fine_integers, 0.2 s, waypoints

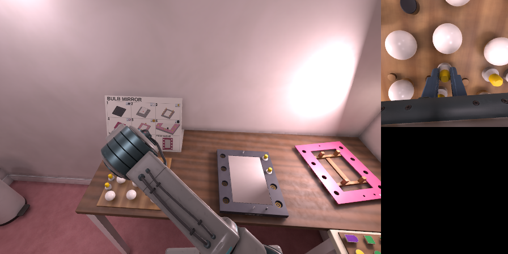R 526 383 32, 0 0 -100, -8 100 0, 19. Base. Camera 7 148 781, 75 -2 -67, -2 -100 0
52591,38276,3158,-1264,31370,53,1898,0,0,0

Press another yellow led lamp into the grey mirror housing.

52597,38229,3145,-1258,31369,53,0,0,1,-1
